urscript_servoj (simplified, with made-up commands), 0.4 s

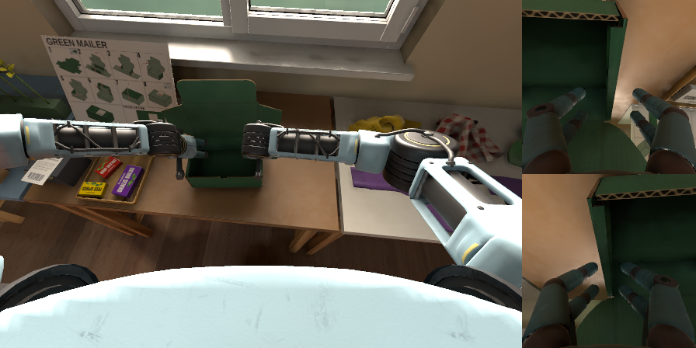R joints 63 14 -93 88 34 -77 -5, 511 2 862, 48 -3 -88, 4 100 -1, 30, tips 18 -22 131, 19 24 131, -19 22 131, -19 -22 131. L joints 88 51 -123 108 41 -51 -5, 511 230 863, 47 3 -88, -5 100 1, 62, tips 18 39 131, 19 -39 131, -19 -39 131, -19 39 131. Torso joints 763. Base. Head 0 62. Camera 118 1 1443, 47 0 -88, 0 -100 0
right: servoj([1.0919, 0.2418, -1.6289, 1.5279, 0.5980, -1.3353, -0.0799])
right: rq_move(187)
right: set_thumb([0.018, -0.022, 0.131])
right: set_index([0.019, 0.024, 0.131])
right: set_middle([-0.019, 0.022, 0.131])
right: set_ring([-0.019, -0.022, 0.131])
left: servoj([1.5307, 0.8837, -2.1523, 1.8906, 0.7242, -0.8842, -0.0808])
left: rq_move(113)
left: set_thumb([0.018, 0.039, 0.131])
left: set_index([0.019, -0.039, 0.131])
left: set_middle([-0.019, -0.039, 0.131])
left: set_ring([-0.019, 0.039, 0.131])
set_torso([0.763])
set_base([0.000, 0.000, 0.0000])
set_head([0.0016, 1.0821])

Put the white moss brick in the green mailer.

right: servoj([1.1875, 0.3965, -1.4937, 1.7174, 0.9788, -1.4159, -0.3406])
right: set_thumb([0.019, -0.023, 0.131])
right: set_index([0.019, 0.023, 0.130])
right: set_middle([-0.019, 0.022, 0.130])
left: servoj([1.7592, 1.0891, -2.1298, 2.0119, 1.3000, -0.9794, -0.5700])
left: set_thumb([0.018, 0.039, 0.130])
left: set_index([0.019, -0.040, 0.131])
left: set_ring([-0.019, 0.040, 0.130])
set_torso([0.764])
set_base([0.000, 0.000, -0.0001])
set_head([-0.0004, 1.0808])
